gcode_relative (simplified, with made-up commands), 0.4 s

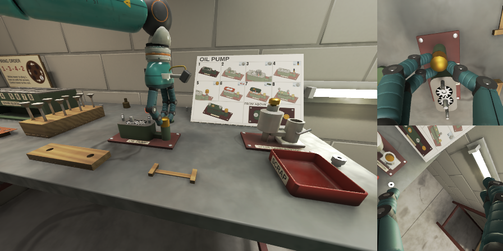R 475 -409 1134, 53 -20 -82, 52 -70 50, 126, tips 0 -75 146, 12 74 147, -12 74 147. L 544 69 896, 1 1 -100, -92 40 -1, 15, tips 0 17 145, 12 -20 148, -12 -11 146. Base. Camera 198 -1 1021, 92 -1 -39, -2 -100 0

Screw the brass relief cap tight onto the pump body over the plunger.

T2 G91 G1 X0.0 Y0.0 Z0.0 A0.0 B0.0 C0.0 S122.3
T2 M100 (thumb) 0.0 59.4 -0.4
T2 M100 (index) 0.0 -51.5 2.2
T2 M100 (middle) 0.0 -49.0 -2.3
